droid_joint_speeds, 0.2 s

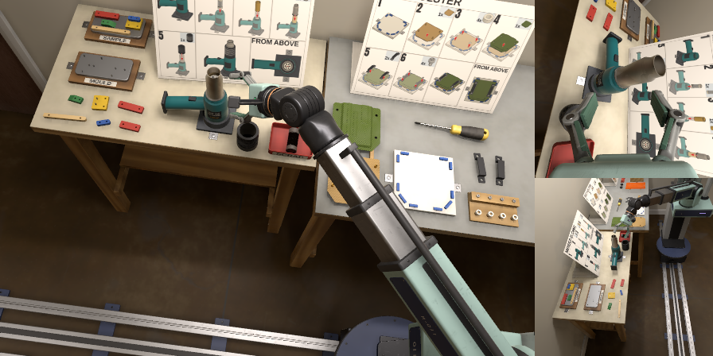R joints 47 101 106 105 15 -51 106, 649 -577 974, 67 -42 -62, 12 -76 64, 80. Torso joints 493. Base. Camera 566 11 1860, -2 -40 -92, -99 -12 7

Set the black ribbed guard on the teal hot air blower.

[-0.04, 0.08, 0.028, 0.028, -0.31, -0.67, -1.55, 0.17, 0.000, 0.000, 0.000, 0.00]
